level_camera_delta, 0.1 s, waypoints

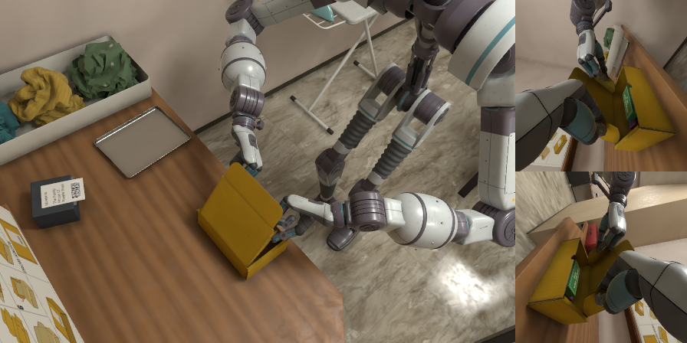R 15 978 625, -51 64 -57, 53 -30 -80, 0, tips 22 50 152, 26 67 154, 9 56 79. L 137 977 484, -63 64 -43, 72 30 -62, 0, tips 20 -47 152, 25 -63 153, 9 -56 78. Base. Camera 1895, 8 82 57, 100 -10 0

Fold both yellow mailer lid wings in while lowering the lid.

R503512505498497510500t504519493i502482492m500499501 L506512502491504503500t510479493i502514494m500500500 B500500500
